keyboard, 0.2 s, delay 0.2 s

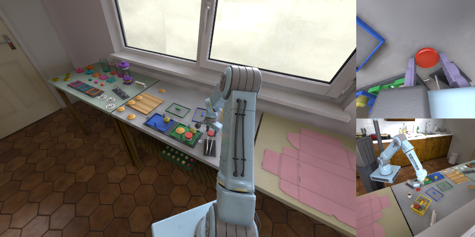R 186 646 609, 0 100 0, 69 0 -73, 43. Base. Head -18 42. Camera 1462, 0 67 74, 100 0 0

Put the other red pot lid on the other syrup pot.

> d2 r23 s1 k1 q2 j1 x18
